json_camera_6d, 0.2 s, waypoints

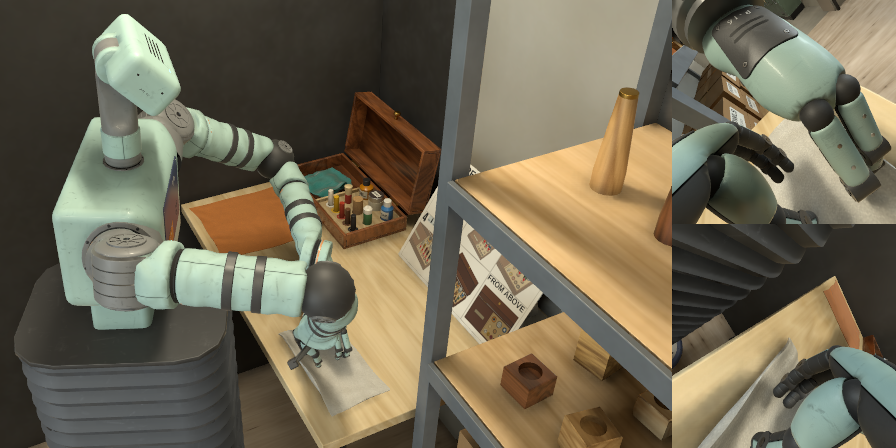R -50 280 1616, 22 74 64, -50 -48 72, 34, tips 13 16 104, 18 63 105, 3 63 105. L -5 264 1637, 0 81 59, -50 -51 70, 38, tips 13 -14 105, 18 -65 105, 3 -65 105. Base. Camera 1218, 0 -81 -59
{"right": {"position": [-0.050, 0.280, 1.616], "rotation": [-0.837, 0.478, -0.266, -0.503, -0.480, 0.719], "gripper": 0.034, "thumb": [0.013, 0.016, 0.104], "index": [0.018, 0.063, 0.105], "middle": [0.003, 0.063, 0.105]}, "left": {"position": [-0.005, 0.264, 1.637], "rotation": [-0.865, 0.293, -0.408, -0.502, -0.509, 0.699], "gripper": 0.038, "thumb": [0.013, -0.014, 0.105], "index": [0.018, -0.065, 0.105], "middle": [0.003, -0.065, 0.105]}, "base": [0.000, 0.000, 0.000]}

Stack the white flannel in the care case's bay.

{"right": {"position": [-0.050, 0.284, 1.619], "rotation": [-0.847, 0.468, -0.254, -0.486, -0.487, 0.726], "gripper": 0.035, "thumb": [0.013, 0.016, 0.104], "index": [0.018, 0.063, 0.105], "middle": [0.003, 0.062, 0.105]}, "left": {"position": [-0.005, 0.268, 1.639], "rotation": [-0.857, 0.300, -0.419, -0.515, -0.504, 0.693], "gripper": 0.038, "thumb": [0.012, -0.014, 0.104], "index": [0.018, -0.065, 0.105], "middle": [0.004, -0.065, 0.105]}, "base": [0.000, 0.000, 0.000]}
